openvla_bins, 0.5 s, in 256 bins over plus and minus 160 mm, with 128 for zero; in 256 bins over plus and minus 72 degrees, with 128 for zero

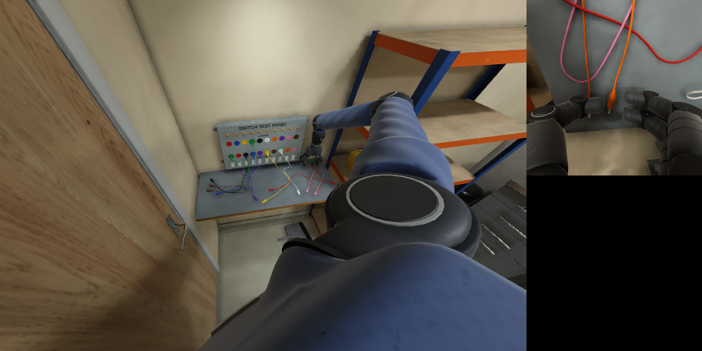R 341 -83 1283, 0 65 76, -100 0 -1, 26, tips 0 -25 159, 15 23 160, -15 24 160. Base. Head -44 46. Camera 912, 0 -69 -73

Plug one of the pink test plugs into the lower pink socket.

131 142 135 128 123 123 43 128 128 128 128 128 128 128 128 128 128 128 128 128 128
